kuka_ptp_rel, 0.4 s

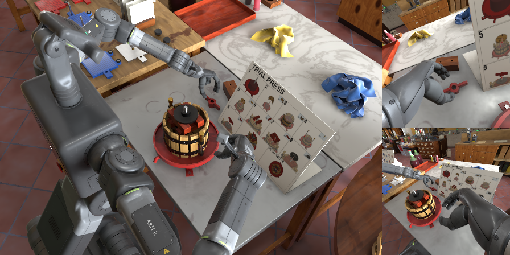R joints 66 100 -64 129 127 -42 14, 318 -254 301, -17 65 -74, 97 26 0, 27, tips 15 26 125, 23 67 125, 6 68 125, -10 40 66, -21 39 60. L joints 82 38 -108 87 48 -35 86, 577 129 72, 1 -34 -94, -100 -7 1, 46, tips 15 -16 125, 24 -77 126, 6 -77 125, -10 -40 66, -21 -39 60. Torso joints 340. Base. Camera -122 -719 1185, 36 51 -78, 81 -58 0

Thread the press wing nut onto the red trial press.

R: GRIP(27.1)
L: PTP_REL {A1 -2.13, A2 -1.02, A3 0.47, A4 -1.61, A5 -2.36, A6 0.90, A7 0.93}
